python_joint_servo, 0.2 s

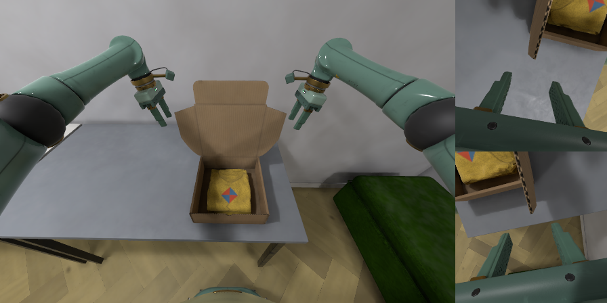R joints 96 28 -81 49 135 -117 -28, 612 -251 299, -3 20 -98, 100 -1 -4, 57. L joints 96 24 -80 43 135 -117 -31, 624 233 303, -3 -22 -98, -100 2 3, 54. Torso joints 380. Base. Head 0 45. Camera 134 0 619, 71 0 -71, 0 -100 0
right.servo_j([1.676, 0.497, -1.419, 0.860, 2.358, -2.037, -0.491])
right.gripper.move(0.057)
left.servo_j([1.679, 0.417, -1.394, 0.748, 2.352, -2.043, -0.550])
left.gripper.move(0.054)
torso.move(0.380)
base.move(0.000, 0.000, 0.000)
head.move(-0.001, 0.786)

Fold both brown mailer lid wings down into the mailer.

right.servo_j([1.677, 0.453, -1.414, 0.782, 2.339, -2.038, -0.526])
left.servo_j([1.683, 0.369, -1.388, 0.656, 2.330, -2.042, -0.593])
head.move(0.000, 0.785)
